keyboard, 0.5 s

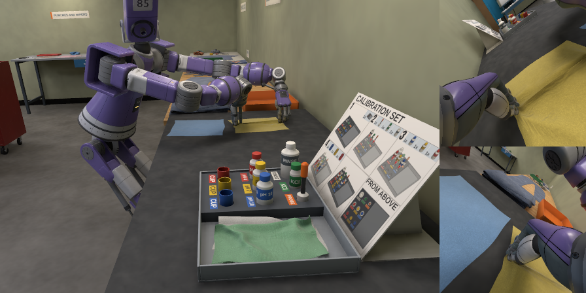R 59 461 1524, 0 100 0, -12 0 99, 0, tips 13 42 125, 21 47 125, 6 52 126, -13 48 122. L 281 461 1550, 0 100 1, -11 -1 99, 0, tips 14 -40 124, 22 -50 126, 3 -47 125, -12 -47 121. Base. Camera 480, -1 36 93, 100 3 0

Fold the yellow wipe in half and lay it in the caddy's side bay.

R> r10 L> r11
